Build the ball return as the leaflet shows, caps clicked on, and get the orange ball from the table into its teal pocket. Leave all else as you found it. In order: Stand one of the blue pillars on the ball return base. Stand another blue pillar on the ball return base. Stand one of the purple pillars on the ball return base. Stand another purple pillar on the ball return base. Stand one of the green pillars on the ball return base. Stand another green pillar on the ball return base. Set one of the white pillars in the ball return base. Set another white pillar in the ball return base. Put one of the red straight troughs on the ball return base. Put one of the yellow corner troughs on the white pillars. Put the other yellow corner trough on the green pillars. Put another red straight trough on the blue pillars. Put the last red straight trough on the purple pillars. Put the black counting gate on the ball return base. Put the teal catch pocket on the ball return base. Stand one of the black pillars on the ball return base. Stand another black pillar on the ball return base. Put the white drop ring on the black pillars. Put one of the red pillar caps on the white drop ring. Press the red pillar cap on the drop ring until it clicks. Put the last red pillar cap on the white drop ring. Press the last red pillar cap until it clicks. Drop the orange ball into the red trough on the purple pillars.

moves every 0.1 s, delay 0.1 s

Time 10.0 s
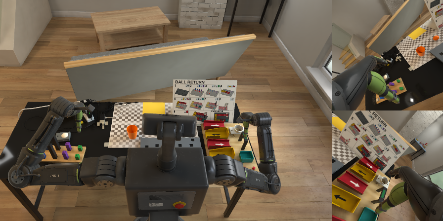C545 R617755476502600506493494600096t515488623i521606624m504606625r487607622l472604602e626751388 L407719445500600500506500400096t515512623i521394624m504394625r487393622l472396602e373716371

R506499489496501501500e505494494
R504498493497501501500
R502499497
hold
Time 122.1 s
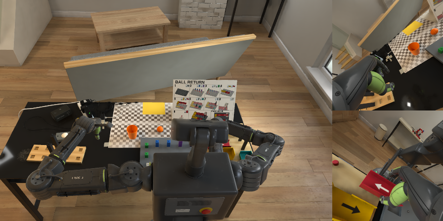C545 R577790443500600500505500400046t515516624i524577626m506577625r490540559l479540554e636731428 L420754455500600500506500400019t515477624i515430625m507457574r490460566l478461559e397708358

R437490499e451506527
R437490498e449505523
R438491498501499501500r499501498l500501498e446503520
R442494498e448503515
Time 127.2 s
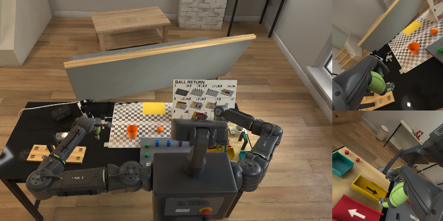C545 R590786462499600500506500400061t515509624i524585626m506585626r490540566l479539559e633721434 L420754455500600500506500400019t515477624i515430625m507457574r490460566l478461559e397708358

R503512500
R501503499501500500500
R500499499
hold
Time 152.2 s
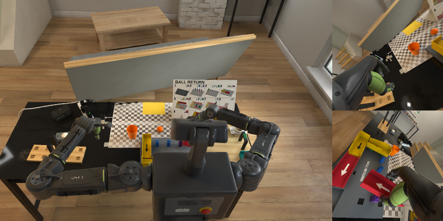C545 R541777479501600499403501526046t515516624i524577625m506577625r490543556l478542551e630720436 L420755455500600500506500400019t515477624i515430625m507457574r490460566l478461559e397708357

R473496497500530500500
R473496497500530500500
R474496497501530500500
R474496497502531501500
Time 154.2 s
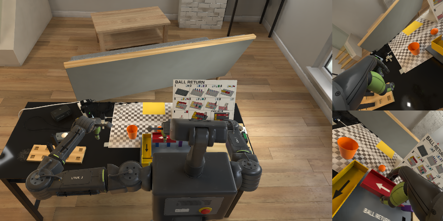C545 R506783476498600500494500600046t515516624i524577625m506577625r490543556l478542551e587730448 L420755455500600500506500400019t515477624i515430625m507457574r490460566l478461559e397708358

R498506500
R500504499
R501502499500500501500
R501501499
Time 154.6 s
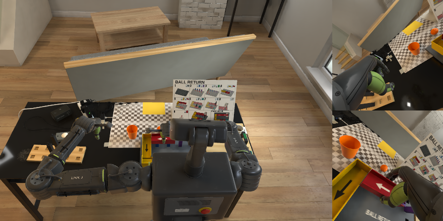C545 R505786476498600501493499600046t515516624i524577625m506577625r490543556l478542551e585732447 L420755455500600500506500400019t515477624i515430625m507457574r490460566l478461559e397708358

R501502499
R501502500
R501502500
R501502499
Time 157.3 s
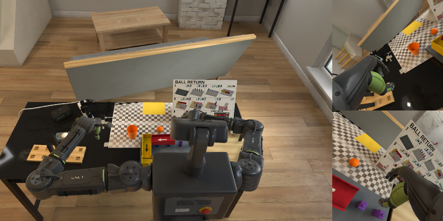C545 R541779495499600500493499600062t515508624i524585625m506585625r490540566l478539559e614724444 L420755455500600500506500400019t515477624i515430625m507457574r490460566l478461559e397708358

R557507530500501500500e530496486
R557507530
R557507529
R556507529500500499500
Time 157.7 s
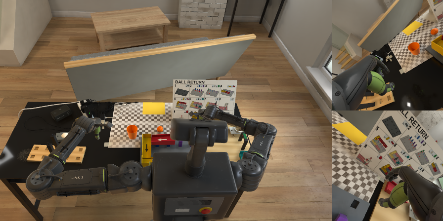C545 R565783508499600500494500600062t515508624i524585625m506585625r490540566l478539559e627723437 L420754455500600500506500400019t515477624i515430625m507457574r490460566l478461559e397708357

R555508528
R545510523500500500500e507500495
R535513517e502501499
R521516510
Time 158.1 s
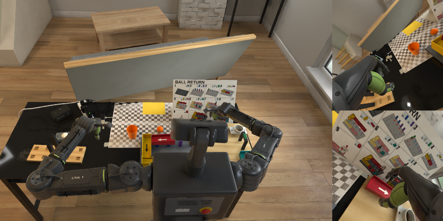C545 R586787519500600500493500600062t515508624i524585625m506585625r490540566l478539559e632723434 L420755455500600500506500400019t515477624i515430625m507457574r490460566l478461559e397708357

R511518504
R503512501
hold
hold
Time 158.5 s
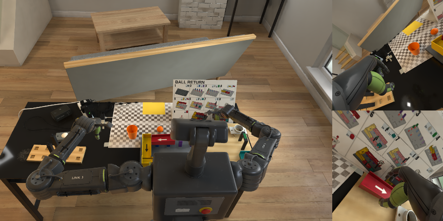C545 R590794521500600500494500600062t515508624i524585625m506585625r490540566l478539559e632725434 L420755455500600500506500400019t515477624i515430625m507457574r490460566l478461559e397708357

hold
hold
R499506500
R496514501
R496517501
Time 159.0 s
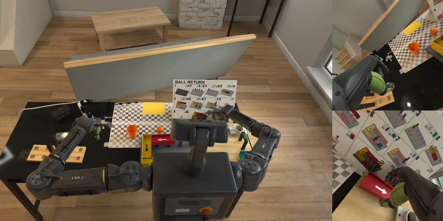C545 R590794521500600500494500600062t515508624i524585625m506585625r490540566l478539559e631726434 L420755455500600500506500400019t515477624i515430625m507457574r490460566l478461559e397708357

R499514500t500505500i500495500m500495500
R501509499
Ri500495500m500495500
Rt500504500i500495500m500495500
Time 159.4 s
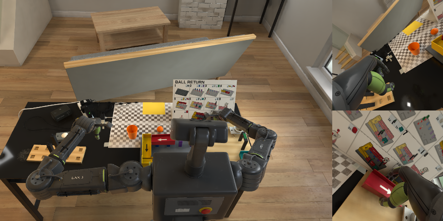C545 R589801522500600500494500600054t515511625i524581625m506581625r490540566l478539559e629729434 L420755455500600500506500400019t515477624i515430625m507457574r490460566l478461559e397708357

Rt500504500i500495500m500495500
Rt500499500i500495500m501500500
Rt501506499i500498499m500498499
Rt501519497i499493499m500492498r500500498l501500498
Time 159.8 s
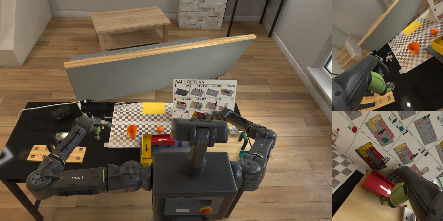C545 R589801522500600500494500600050t515512625i524577626m506577625r490540566l478539559e629729434 L420755455500600500506500400019t515477624i515430625m507457574r490460566l478461559e397708357

Rt502531494i499488498m499487497r500500497
Rt502532493i498485498m499485496l501500497
R501497499t503532492i498483497m499483495r500500497
R500489499500499500500i498482496r500500497l500500498
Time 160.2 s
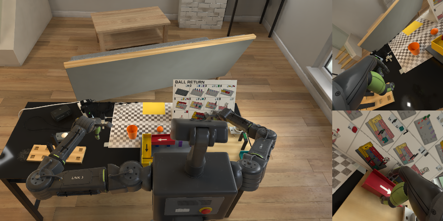C545 R589801522500600500494500600046t515516624i524577625m506577625r490540563l479539557e629729434 L420755455500600500506500400019t515477624i515430625m507457574r490460566l478461559e397708357

R499479498500497500500m500483495l500500498
R495476495500490500500r500500497l500501498
R491479490499482500500
R488484487499475500500t502532491r500501497l500501498e509489496
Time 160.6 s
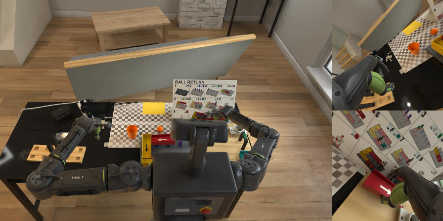C545 R588794521500600500487500599046t515515625i523576625m506576625r490540560l479540554e631726434 L420755455500600500506500400019t515477624i515430625m507457574r490460566l478461559e397708357

R486488486500472501500e507492497
R485492485500470501500e504496498
R485492484500469501500t502532492i499483497r499501499l500501498
R485491484499469501500
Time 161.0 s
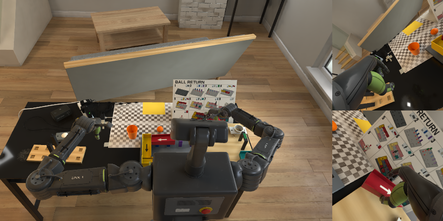C545 R582789515501600500450500586046t515515624i523576625m506576625r490541557l479541552e634723432 L420755455500600500506500400019t515477624i515430625m507457574r490460566l478461559e397708357

R485491484499469500500
R484491484500469500500r500501499
R484492484500469501500
R485492484500469501500
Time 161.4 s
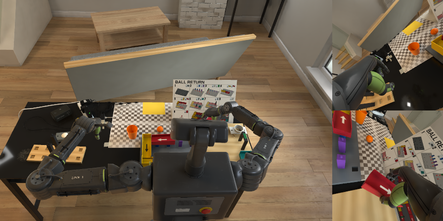C545 R575786509501600501417501555046t514515624i524576625m507576625r490542556l478542551e633724433 L420755455500600500506500400019t515477624i515430625m507457574r490460566l478461559e397708357

R486491484500469500500
R485491484500469500500e483499512
R485491485500469501500e481496513
R485491484500469500500
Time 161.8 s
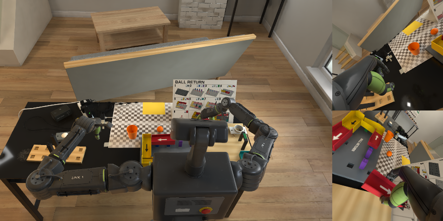C545 R568783502501600501401501513046t514515624i524576625m507576625r490542556l478542551e627726436 L420755455500600500506500400019t515477624i515430625m507457574r490460566l478461559e397708357

R485491484500470500500
R485490484500470500500
R486490484500469500500
R486491484499469500500
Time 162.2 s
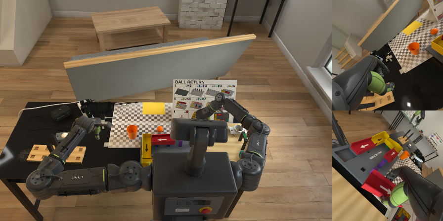C545 R561780496500600502405501468046t514515624i524576625m507576625r490542556l478542551e619724442 L420755455500600500506500400019t515477624i515430625m507457574r490460566l478461559e397708357

R486492485499470500500
R485491485500470500500
R485491484500470500500e474492509
R486491484500470501500e474492509
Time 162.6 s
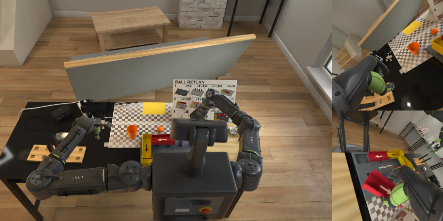C545 R555776490500600502430501429046t514515624i524576625m507576625r490542556l478542551e608723446 L420755455500600500506500400019t515477624i515430625m507457574r490460566l478461559e397708357

R486491484500470501500e474491508
R485492484500470500500e474494505
R485492485500470500500e474494504
R487495486500473500500e477490504
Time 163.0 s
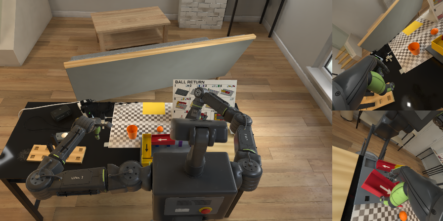C545 R548773483498600502468501405046t514515624i524576625m507576625r490542556l478542551e598719449 L420754455500600500506500400019t515477624i515430625m507457574r490460566l478461559e397708357

R490498488500477500500e481490503
R493507491500483500500e486499500
R496515494500490500500e488507500
R499514496499496500500e491507500
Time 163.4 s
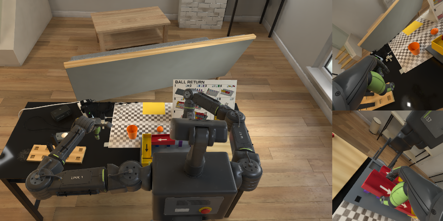C545 R543774479498600502502502400046t514515624i524576625m507576625r490542556l478542551e590717450 L420755455500600500506500400019t515477624i515430625m507457574r490460566l478461559e397708357

R501508498
R501503499
hold
hold
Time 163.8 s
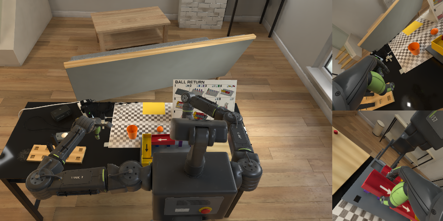C545 R542778478498600500506500400046t514515624i524576625m507576625r490542556l478542551e588719450 L420755455500600500506500400019t515477624i515430625m507457574r490460566l478461559e397708358

R500504500501500500500
R500509501502501500500
R500509500
R501506500501501500500
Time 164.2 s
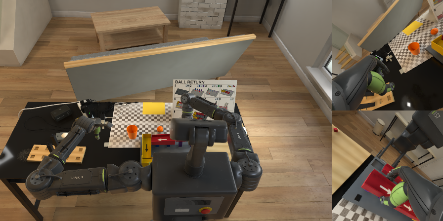C545 R542781478498600502505502400046t514515624i524576625m507576625r490542556l478542551e588720450 L420755455500600500506500400019t515477624i515430625m507457574r490460566l478461559e397708357

R501504499
R501502499
R501501499
R501502499
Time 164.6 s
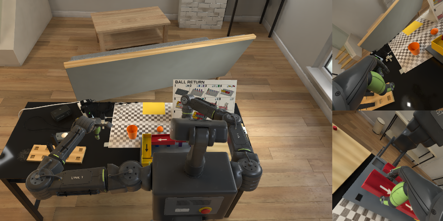C545 R542783479498600502505503400046t514515624i524576625m507576625r490542556l478542551e588721450 L420755455500600500506500400019t515477624i515430625m507457574r490460566l478461559e397708357

R501502499
R501502500
R501502500
R500503499
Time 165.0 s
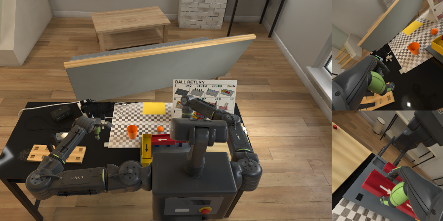C545 R542784479498600503505503400046t514515624i524576625m507576625r490542556l478542551e587722450 L420755455500600500506500400019t515477624i515430625m507457574r490460566l478461559e397708357

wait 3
Rt503525495i499487498m499488497r500501500
Rt501509499i500496499m500496499r500501500
Rt500499500i500501500m500501500r500499500
Rt500497500i500503500m500503500r500499500
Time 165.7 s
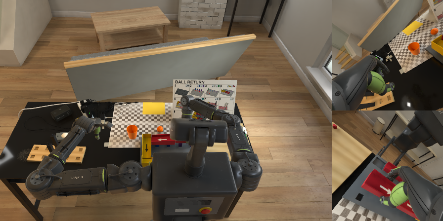C545 R542785479498600502505502400047t515515624i524576626m506577625r490543556l478542551e587722450 L420755455500600500506500400019t515477624i515430625m507457574r490460566l478461559e397708358

Rt500495500i500505500m500505500
R501500499t500492500i500509500m500509500r500499504l500498504
Rt500495500i500507500m500506500l500499503
Rt500498500i500503500m500503500r500499507l501498506
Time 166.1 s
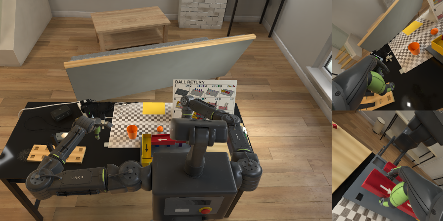C545 R542785479498600502505503400058t515510624i524582625m507582625r490542557l478541551e587722450 L420755455500600500506500400019t515477624i515430625m507457574r490460566l478461559e397708358

R501497499t500501500l501499503
R501486499m500499500r500500504l500500502
R502474499500501500500t500494500i500506500m500506500r500500502l500500502
R506468500500506500500t500487500i500512500m500513500r500500502
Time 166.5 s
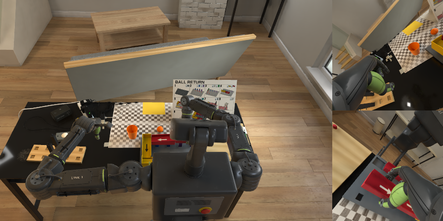C545 R542783479498600502505503400063t515508624i524586625m507585625r490541564l479539556e587722450 L420755455500600500506500400019t515477624i515430625m507457574r490460566l478461559e397708357

R512471500500511500500i500512500
R519480501500518500500l500500502e529490499
R525492502500525500500
R528498502499528500500
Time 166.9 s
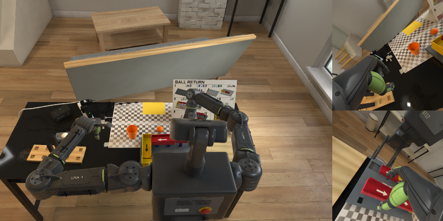C545 R546772479499600503489503401088t514495624i524598626m507598625r490541566l478539559e596717450 L420755455500600500506500400019t515477624i515430625m507457574r490460566l478461559e397708357

R529499502499529500500
R529500502500530500500
R530500502500530500500e542500484
R530500502500529500500
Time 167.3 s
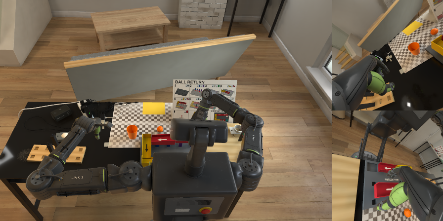C545 R558772480500600503448502415089t514495624i524599626m507598625r490541566l478539560e614718445 L420754455500600500506500400019t515477624i515430625m507457574r490460566l478461559e397708357

R529500502500529500500
R529500502500529500500
R529500502500530500500
R529500502500530500500
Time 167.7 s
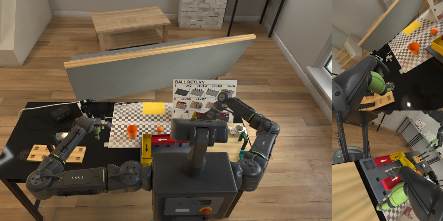C545 R570772481501600502416502445089t514495624i524599626m507598625r490541566l478539560e631718436 L420755455500600500506500400019t515477624i515430625m507457574r490460566l478461559e397708357

R529500502500529500500e531494474
R529499502500529500500
R529499502500529500500
R529500502500529501500
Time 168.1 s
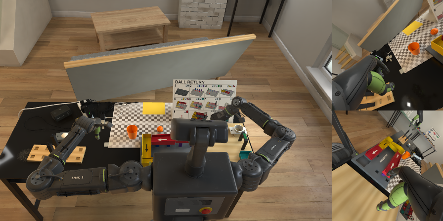C545 R583772482502600501401502487089t514495624i524599626m507598625r490541566l478539560e644716425 L420754455500600500506500400019t515477624i515430625m507457574r490460566l478461559e397708357

R529500502501529500500
R530500502500530500500
R529500501500530500500
R529500502500530500500
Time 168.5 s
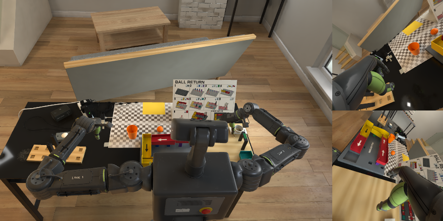C545 R595772483501600500405501530089t515495624i524599626m507598625r490541566l478539560e653715413 L420755455500600500506500400019t515477624i515430625m507457574r490460566l478461559e397708358

R529500502500529500500
R529500502501529500500
R529500502501530499500
R529500502500530499500
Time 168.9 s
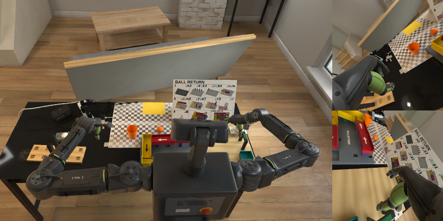C545 R607772484501600500427501568089t515495624i524599626m507598625r490541566l478539560e658713403 L420754455500600500506500400019t515477624i515430625m507457574r490460566l478461559e397708358

R528499502500530500500
R527499502501529500500
R527500502501528500500
R524504502500525500500
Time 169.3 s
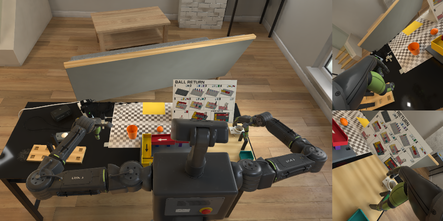C545 R619772485500600500462500593089t515495624i524599626m507598625r490541566l478539560e661711396 L420754455500600500506500400019t515477624i515430625m507457574r490460566l478461559e397708358

R519508502500520500500
R513514501500513499500
R507517500500508499500e499500504
R503512500
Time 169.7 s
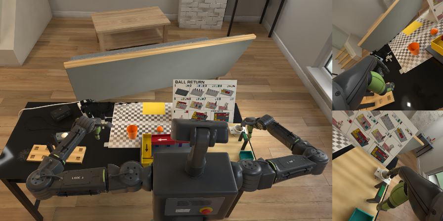C545 R628776486500600500491500600089t515495624i524599626m507598625r490541566l478539560e662711394 L420754455500600500506500400019t515477624i515430625m507457574r490460566l478461559e397708358

hold
hold
R499499499
R499500499
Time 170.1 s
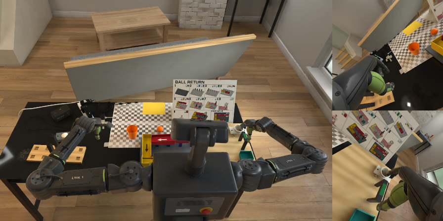C545 R629779486500600500494500600089t515495624i524599626m507598625r490541566l478539560e661711395 L420754455500600500506500400019t515477624i515430625m507457574r490460566l478461559e397708358

R499507499
R499514500500499500500
R499516500
R500514499t500505500i500495500m500495500
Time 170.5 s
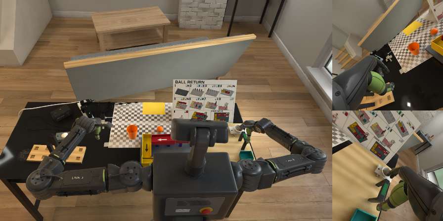C545 R628783486500600500494500600089t515495624i524599626m507598625r490541566l478539560e661712395 L420754455500600500506500400019t515477624i515430625m507457574r490460566l478461559e397708358

R500508499
R500503499t500505500m500495500
Rt500505500i500496500m500495500
Rt500505500i500496500m500495500
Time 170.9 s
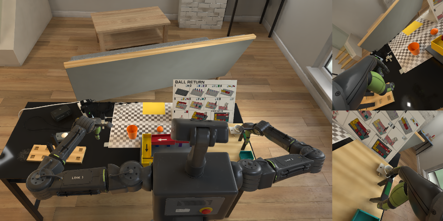C545 R628787486500600500493500600079t515500624i524594626m507594625r490541566l478539560e661713396 L420754455500600500506500400019t515477624i515430625m507457574r490460566l478461559e397708358

Rt500505500i500496500m500495500
Rt500499500i500496500m499500500
Rt500503500i499499500m500499500
Rt500510501i499497501m500496500r500500499l501500498
